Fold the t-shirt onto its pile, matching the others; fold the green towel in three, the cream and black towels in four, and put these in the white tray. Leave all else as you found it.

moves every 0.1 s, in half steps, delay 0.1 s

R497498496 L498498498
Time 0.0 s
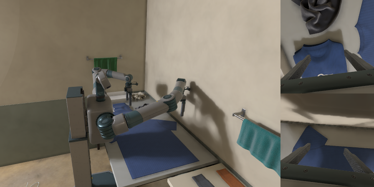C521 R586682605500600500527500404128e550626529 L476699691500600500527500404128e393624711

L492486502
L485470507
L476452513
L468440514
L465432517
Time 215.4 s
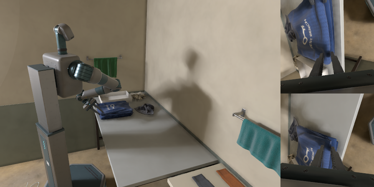C521 R409711655561575526431566470027e448631634 L391711697560575525431566470027e282630719

R475484486498500502500 L473484489500500502500
R477482488497500507500 L478482490499500506500
R482480491496500511500 L482480491496500511500
R484476493495500515500e515476505 L486476490494500513500
R486474492495500515500e518466511 L486474492495500515500
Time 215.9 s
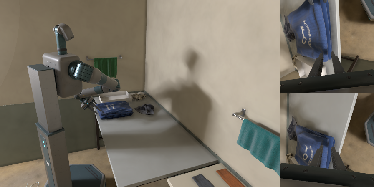C521 R404708653558578525429563469030e446632635 L386708695558578525429563469030e279627719

R488474492495500515500e517460513 L488472492495500515500
R491472494494500513500e517460513 L489472494495500515500
R491474494496500513500e518466509 L491472494496500513500
R493474495496500511500 L493474493496500511500
R495476495496502509500 L495474495496500509500
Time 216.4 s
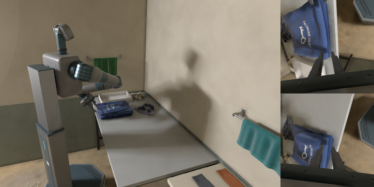C521 R402702652549584522423554466030e451624637 L384702694549584522422554467030e282622722

R495476497498502509500 L497476494498500509500
R497480496497500507500e515480501 L497478496498500509500
R497482496497500507500e511474506 L497482494
Re507476507 L499486496499500504500
R499492496
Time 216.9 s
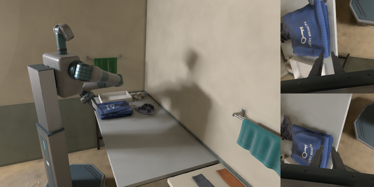C521 R401699652545587520420549466030e453621638 L383698694545587520420549466030e283620724

hold
hold
L500498498
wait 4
L502500498
hold
hold
L500498498
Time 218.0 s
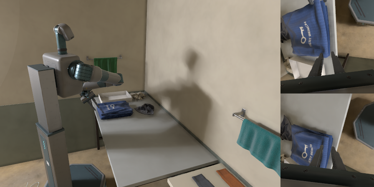C521 R401698652545587520420549466030e453619638 L383698694545587520420549466030e284620724

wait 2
R519492492500500502503 L514490508502496498503
R538484487499500504505e541466490 L528482517503492493505
R555476481499502504500e560454484 L542474527506488491500
R563474480499502504503e565452479 L548472529506486491503
R567472477497502505500 L551468533508486488500
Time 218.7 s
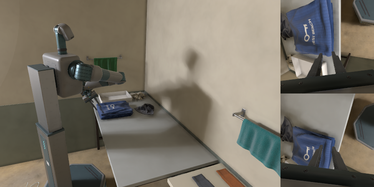C521 R407696650543588519419547466038e458615637 L387696697546585523423552463038e285621725

R571470476497502505503 L551468535508486488504
R575468476497502507500 L552466537508484488500
R578468473497502507504 L555464540508482486504e540508509
R582468472497504507500 L557462542509480484500
R586470469497504507505 L555458544511480484504
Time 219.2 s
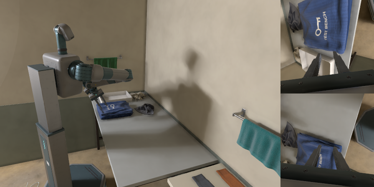C521 R422690646539590517416543466045e474607629 L398690705550580533432560458046e292623726

R588472469498504509500 L549458544511478482500
R587474467498502509500 L541458543513476481500
R587478467497502507500e584448409 L531458543515472485500
R585482465497500505500e576452408 L521456545520468486503
R587486465497498505500e567452406 L515456546522462490500
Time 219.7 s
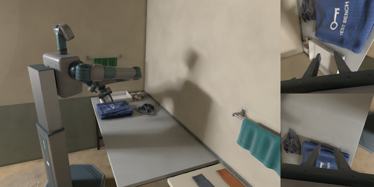C521 R439685640535593514414538467050e492598613 L407682715552571547446570454053e299626727

R587488465497498505503 L509454547524460489500
R589488465497496505500 L507454546526458489500
R587488465497496505500 L504454544527458491500
R585488465 L502454542527456491500
R581490466497498505503e540462399 L502454542527456491503
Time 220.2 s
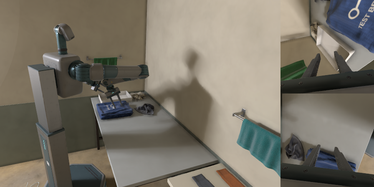C521 R457683634531594513413534464053e505589593 L409673724540558571465581454053e310633725

R578490469497498505500e534464402 L500456541527458491500
R574492470497496505500e527466409 L501458536527460491500e552572453
R566492471e521472417 L499460535525462491500e530618411
R560492472498496502500e516476426 L492468530523462492500e519638386
R552494474498498502500 L483472530521464494500e519622388
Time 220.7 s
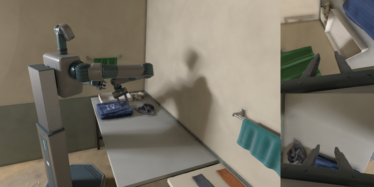C521 R472682628528595511413530461056e512582573 L410665732522542588482590461056e323645718

R548494476498498502503 L481474530521466494503e527594405
R543496480498498502500 L483474528521468494500e530568423
R539496480498498502500 L486476525519470494500e535550438
R533496483498498502500 L488478521517472495500e535538450
R529496482498498502500 L487480519515474495500e533530459
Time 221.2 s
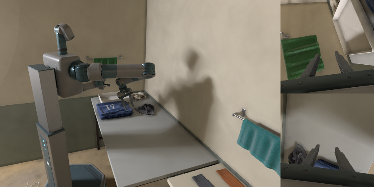C521 R481681624526596511413528460059e514579561 L407660738502529596494595471059e328664700

R523498483498498502500 L489482516515478495500e530522466
R520498486498498502500 L489484514515480495500e529518470
R518498486 L489484514513480495500e528514474
R516498489498498500500 L490486512511482496500e526512477
R511498492 L492490510507486497500e521508484
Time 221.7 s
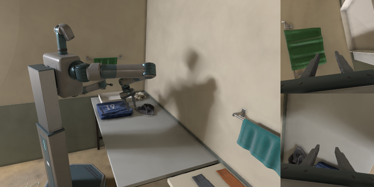C521 R487681621524596510413526458059e515577554 L405657742487520597501598480059e334669693

L495494505506492499500
hold
hold
hold
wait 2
L496498499
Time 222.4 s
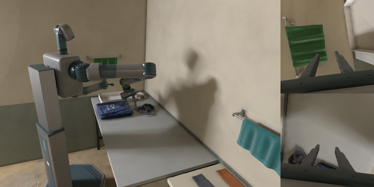C521 R488681620524597510413526457059e515577552 L405656743483517597503599483059e336670691

R496498501
hold
hold
L496498501
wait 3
L500500498
L503500495 B501500502
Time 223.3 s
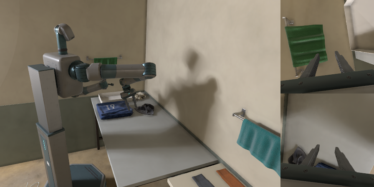C521 R488681620524597510413526457059e515577552 L404656743483517597503599483059e336670691

R498498500 L508498490500502500500 B502501505
L516498487500504500500 B503502507
L521500482500506500500 B504503510
L526500477500506500500 B504503512
L533498471500506500500 B505504514
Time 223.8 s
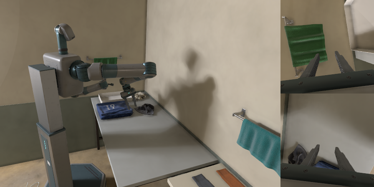C521 R487681625524597510414526455059e516577557 L404656743482517597502599483059e336670691

L540498466500508498500 B506504516
L545498461500510498500 B507505518
L549500458500510500500 B507505519
L553498455500510500500e540500484 B508505520
L556498453500512500500 B509505522
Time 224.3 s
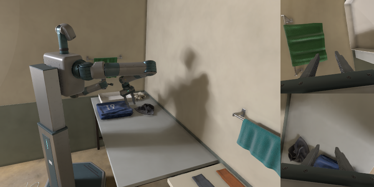C521 R484681640523597512418526449059e518577575 L402656744481517597503599483059e335671691

L560498450500512500500 B509506523
L562500450500512500500 B508506523
L561498448500512500500 B508506523
L559496446500512500500 B509506523
L561498448500514500500e543502480 B509506522
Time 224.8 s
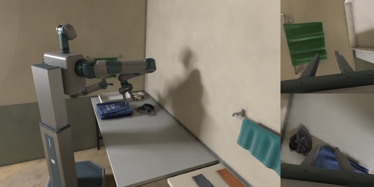C521 R479681655522597514422526443059e518577592 L402656744481517597503599483059e335672690

L560500452500512500500e539500482 B508506522
L556500453500512498500 B508505521
L552498453500512498500 B508505520
L551498456500510500500 B507505518
L545498461500510500500 B506504516
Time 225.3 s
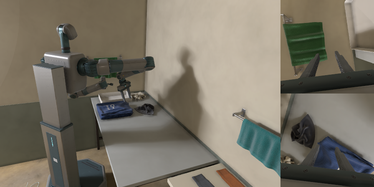C521 R473681671521597516427526437059e517576611 L402656744481517597503599483059e335672690

L540498464500508500500 B506503515
L535498469500508500500 B505503513
L530498474500506500500 B504503510
L523498479500506500500 B503502508
L515498485 B502501505
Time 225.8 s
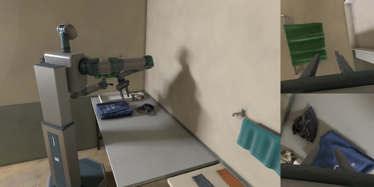C521 R469681680520597517430526433059e516576623 L403656744481517597503599483059e335673689

L510498490 B501501503
hold
hold
hold
hold
R500496510504496497500 L494498499e501504494
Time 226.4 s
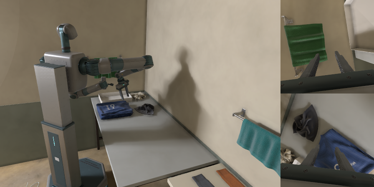C521 R468681681520597517431526433059e515576625 L403656743482517597503599483059e336673688

R502494520509490496500 L492496500502498500500e501506485
R503490528513486493500 L488496500502496500500e502510479
R504490532515484493500 L486496501502494500500e504510477
R505488536517482491500e504518489 L486496501502494500500e503510475
R506488540519482490497e507530482 L486494501e503510475
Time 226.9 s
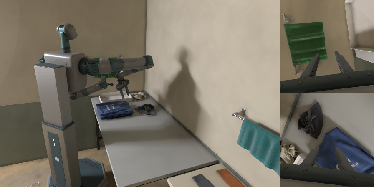C521 R469680686521594525437533430059e516577625 L402656743480516597503599484059e336674686

R504488544519480490500e507530484 L486496501502496502500e501510475
R503488546520480490500e504522489 L484494501504494501497e501510475
R500484553522476490500 L482496501504494501500e501510475
R499484557524474489500 L478496502504492501500e501510475
R496480562526474487500 L478496502504492499500e501510475
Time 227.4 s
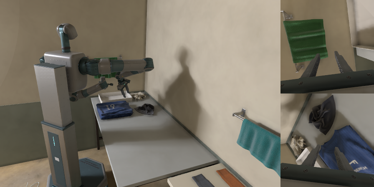C521 R471677696523588542452548427056e516581623 L399655744476514596503599486056e336677679

R492480567528472487497 L476494503504492499497e501510475
R490478573530470486500e499528496 L476494503504492501500e501510475
R488478576530468486500e502540489 L474494503504492501500e500508478
R487478572528470487500e500540492 L476496503504492501500e500508480
R484478566526474487500e499536494 L478498502504494501500e501506482
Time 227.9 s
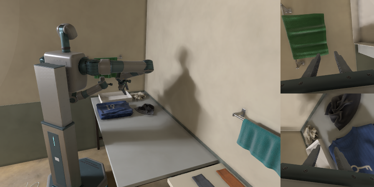C521 R469674711519576562472565430053e517587622 L395654745471512595503599489053e336679674

R481480561522476490497e500566480 L480498502504494501497e501506484
R480484553521480492500e498604460 L482498501504494499500e500504488
R486486541517484493500e494634438 L484498501e500502492
R488486533515486495500e485644434 L488498500502496500500e501502494
R495486527513488495500e475644434 L488496500e501502494
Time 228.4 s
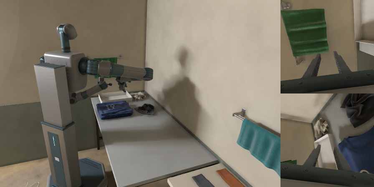C521 R466671721514567573484575435050e516600618 L392654745467510594503600491050e336680672

R493488528513488495500e466638441 L488496500e501502494
R493488528513490495500e458634449 L488496502502498500500e501502494
R488486535518488497500e444640454 L486498503e498502492
R484484544522486498500e433638460 L484498503502498502500e494504491
R481482550524484499497e433622468 L482498503504500501500e491506487
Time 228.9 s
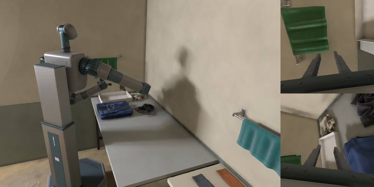C521 R464669728508558581492581442050e507633605 L390654746466508594503600492050e335680670

R477478561529482501500e436602484 L478498504504500501500e489508486
R469474573533480502500e443580499 L476498505504500501497e486508482
R461470583537476503500e450564514 L473498507504500501500e484508481
R455468586537476503500e448556524 L473500507504500501500e484508479
R453470584537476503500e445554531 L473500507504500501500e482508483
